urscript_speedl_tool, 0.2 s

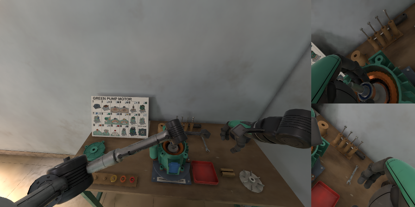R 279 373 273, 1 100 0, -2 0 100, 39, tips 15 20 124, 24 74 126, 6 73 125, -10 40 66, -21 39 59. L 88 470 351, 1 100 1, -8 1 -100, 28, tips 15 -25 124, 24 -67 125, 7 -68 125, -10 -43 56, -22 -41 51. Base. Camera 691, 0 57 82, 100 0 0

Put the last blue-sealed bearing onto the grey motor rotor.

speedl(in_tool([0.000, 0.000, 0.000, 0.00, 0.00, 0.00]), a=5) # right
rq_move(152) # right
set_thumb([0.000, 0.000, 0.000]) # right
set_index([0.000, 0.000, 0.000]) # right
set_middle([0.000, 0.000, 0.000]) # right
set_ring([0.000, 0.000, 0.000]) # right
set_little([0.000, 0.000, 0.000]) # right
speedl(in_tool([0.000, -0.001, 0.022, 0.00, 0.00, 0.00]), a=5) # left
rq_move(222) # left
set_thumb([0.000, 0.000, 0.000]) # left
set_index([0.000, 0.000, 0.000]) # left
set_middle([0.000, 0.000, 0.000]) # left
set_ring([0.000, 0.000, 0.000]) # left
set_little([0.000, 0.000, 0.000]) # left
set_base([0.000, 0.000, 0.00])
